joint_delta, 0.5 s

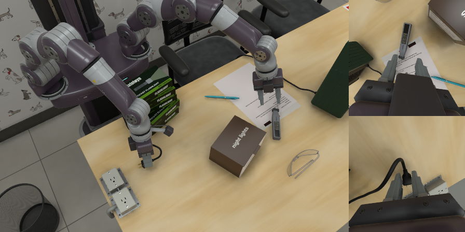R joints -25 30 19 84 -16 38 144, 515 -18 53, 23 -9 -97, 93 -29 24, 25. L joints 28 41 10 61 0 49 -68, 580 461 123, 28 15 -95, -61 -73 -30, 46. Torso joints 532. Camera 944 -144 954, -49 28 -83, 53 85 -3

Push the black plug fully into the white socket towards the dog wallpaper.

R557384561623587299551490 L500500500500500499500500
